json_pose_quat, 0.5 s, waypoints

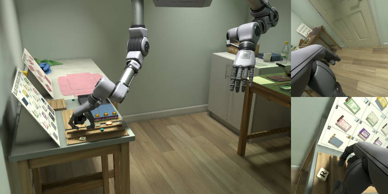R 439 -298 38, 1 1 -100, 34 -94 -1, 19, tips 15 22 108, 23 69 109, 5 43 74, -11 40 66, -27 37 59. L 217 314 266, 0 0 -100, -100 0 0, 96, tips 15 12 123, 26 -105 124, 5 -106 125, -16 -106 122, -40 -102 103. Base. Camera 1349 435 595, -85 -40 -33, -42 91 0
{"right": {"position": [0.439, -0.298, 0.038], "rotation": [0.004, -0.985, -0.172, -0.005], "gripper": 0.019, "thumb": [0.015, 0.022, 0.108], "index": [0.023, 0.069, 0.109], "middle": [0.005, 0.043, 0.074], "ring": [-0.011, 0.040, 0.066], "little": [-0.027, 0.037, 0.059]}, "left": {"position": [0.217, 0.314, 0.266], "rotation": [0.000, -0.707, 0.707, 0.000], "gripper": 0.096, "thumb": [0.015, 0.012, 0.123], "index": [0.026, -0.105, 0.124], "middle": [0.005, -0.106, 0.125], "ring": [-0.016, -0.106, 0.122], "little": [-0.040, -0.102, 0.103]}, "base": [0.000, 0.000, 0.000]}

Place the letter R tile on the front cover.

{"right": {"position": [0.446, -0.293, 0.023], "rotation": [0.007, -0.981, -0.194, -0.005], "thumb": [0.016, 0.023, 0.109], "index": [0.023, 0.070, 0.110], "ring": [-0.011, 0.040, 0.067]}}
